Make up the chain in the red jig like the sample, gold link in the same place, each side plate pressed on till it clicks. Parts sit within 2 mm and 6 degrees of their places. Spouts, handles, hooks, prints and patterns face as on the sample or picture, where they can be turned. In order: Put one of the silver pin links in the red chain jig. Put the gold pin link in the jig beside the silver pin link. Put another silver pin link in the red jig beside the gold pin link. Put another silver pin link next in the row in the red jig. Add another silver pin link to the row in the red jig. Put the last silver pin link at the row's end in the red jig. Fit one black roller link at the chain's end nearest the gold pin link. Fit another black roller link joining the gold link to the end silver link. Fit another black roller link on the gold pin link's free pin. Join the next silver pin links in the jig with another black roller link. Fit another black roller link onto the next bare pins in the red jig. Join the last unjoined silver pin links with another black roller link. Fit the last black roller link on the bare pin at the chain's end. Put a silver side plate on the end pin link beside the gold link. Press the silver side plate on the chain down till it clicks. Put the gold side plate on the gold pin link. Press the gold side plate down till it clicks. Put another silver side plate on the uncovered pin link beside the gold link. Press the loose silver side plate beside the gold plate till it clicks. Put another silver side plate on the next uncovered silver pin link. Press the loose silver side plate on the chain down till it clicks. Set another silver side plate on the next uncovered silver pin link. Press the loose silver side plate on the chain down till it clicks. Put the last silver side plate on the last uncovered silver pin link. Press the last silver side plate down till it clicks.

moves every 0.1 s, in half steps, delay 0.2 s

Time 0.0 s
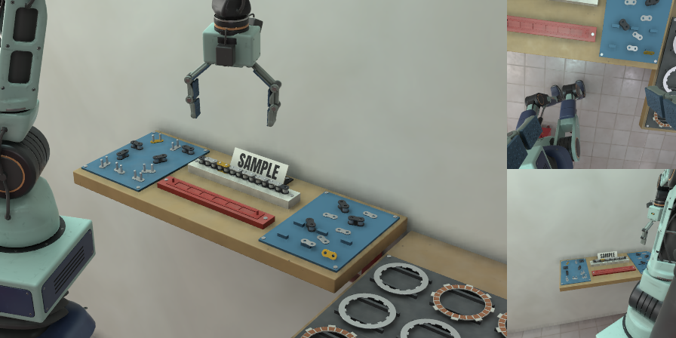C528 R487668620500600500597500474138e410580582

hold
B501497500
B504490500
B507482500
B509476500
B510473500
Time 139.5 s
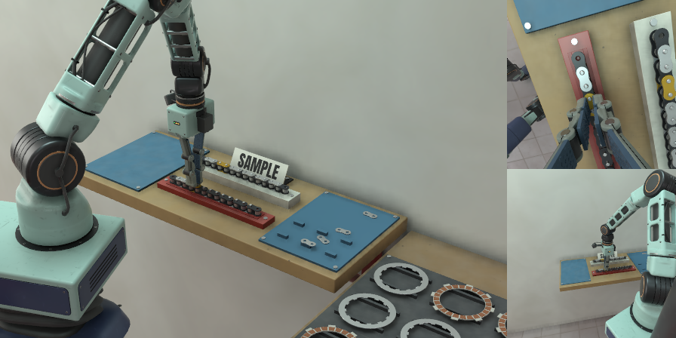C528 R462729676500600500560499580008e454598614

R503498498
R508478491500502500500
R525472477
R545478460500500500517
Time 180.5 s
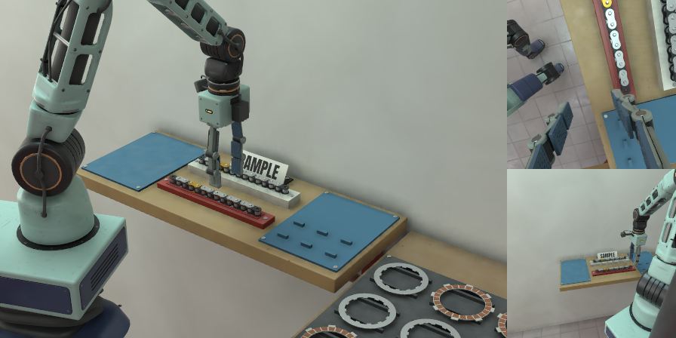C528 R483706639500600500561500579060e437583585

done
